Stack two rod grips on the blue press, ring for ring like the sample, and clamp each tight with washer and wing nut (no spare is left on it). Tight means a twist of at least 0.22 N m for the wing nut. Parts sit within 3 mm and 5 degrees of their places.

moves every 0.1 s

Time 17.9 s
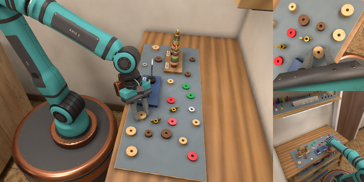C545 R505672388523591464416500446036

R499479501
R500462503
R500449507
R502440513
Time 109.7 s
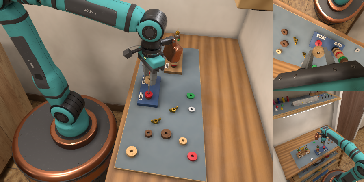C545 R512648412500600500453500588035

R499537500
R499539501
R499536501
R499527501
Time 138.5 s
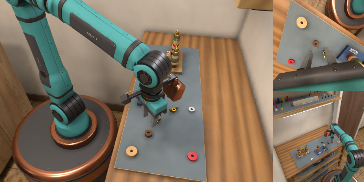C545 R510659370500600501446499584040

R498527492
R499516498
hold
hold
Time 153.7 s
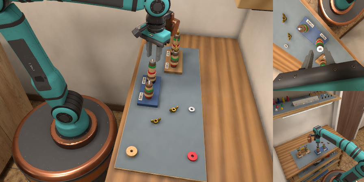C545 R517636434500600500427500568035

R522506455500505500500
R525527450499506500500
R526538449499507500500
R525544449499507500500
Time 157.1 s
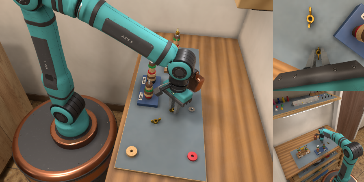C545 R537673396500600500439500579016

R498490502
R496481506
R491469516
R485462528
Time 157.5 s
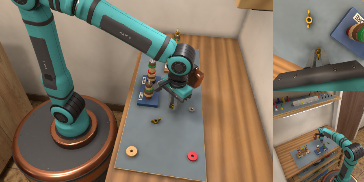C545 R535668398500600500439500579016

R480456539
R477453545
R475451547
R475450547
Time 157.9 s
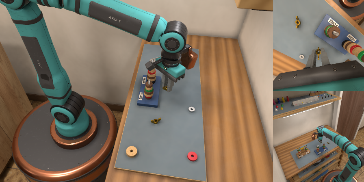C545 R529654412500600499439501579016

R474450548
R475450548
R475451547
R476454545
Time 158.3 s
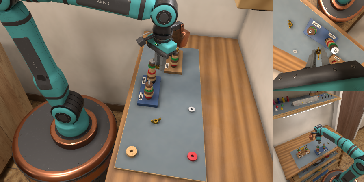C545 R521639426500600499439501579016

R478467540
R482484533
R488499522
R494508512
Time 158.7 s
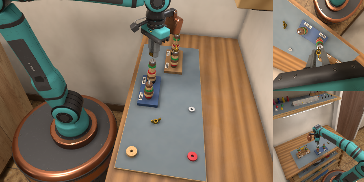C545 R516634436500600499439501579016

R497509505501500500500
hold
hold
hold
hold
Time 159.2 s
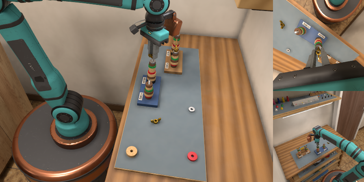C545 R516636437500600500439500579016

R499500500
R499501500
R499503500
R499505500
R499506500
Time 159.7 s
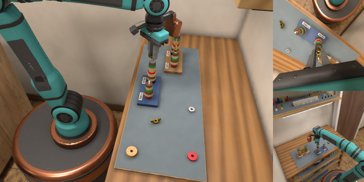C545 R516637437500600500439500579016

R499507500
R499507500
hold
hold
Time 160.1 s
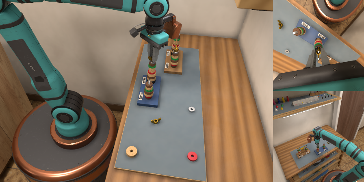C545 R516639437500600500439500579016

hold
R499501500500500500528
hold
hold
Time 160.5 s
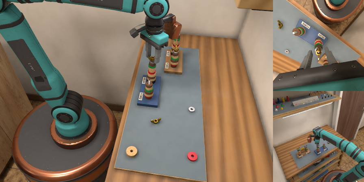C545 R516640437500600500439500579044

hold
R500498499
R503497496
R508497496
R517497501500499500500
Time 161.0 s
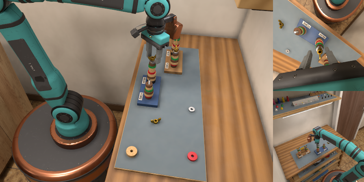C545 R517639436500600500439500579044

R523498503
R526498499500498500500
R522499490
R513499480500498500500
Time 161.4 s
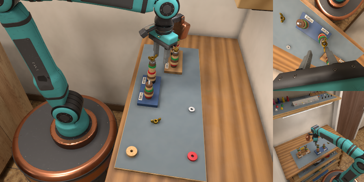C545 R525639435500600500437500578045

R502499475
R490499472
R479499476500498499500
R472499484
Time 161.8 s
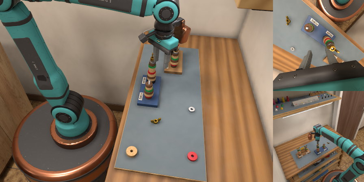C545 R523639427500600501436499577044

R470499496499498500500
R473499509499498500500
R483499519
R494499527500498500500
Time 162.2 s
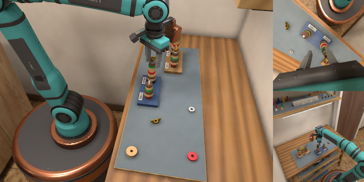C545 R515639429500600500435500576044

R507500528
R519500526500498500500
R526500518500498500500
R529499507
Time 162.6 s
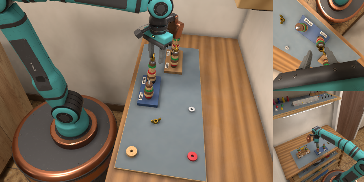C545 R521639436500600499433501574044

R525499494501498500500
R517499482
R505499475
R493499472500498500500
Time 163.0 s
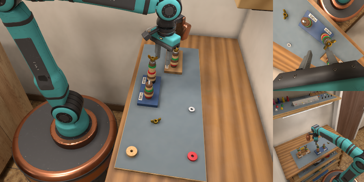C545 R526639432500600500432500573044

R482499474
R474499481499498500500
R471499492
R472499504499498500500
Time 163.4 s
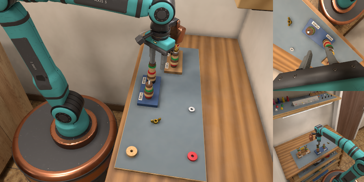C545 R519639427500600500431500572044

R480499516500498500500
R491499525500498500500
R503499529500498500500
R515500528500498500500
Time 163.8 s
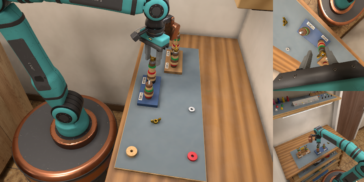C545 R516639433500600500429500571044

R524500521
R528500510501498500500
R526499498
R519499485500498500500
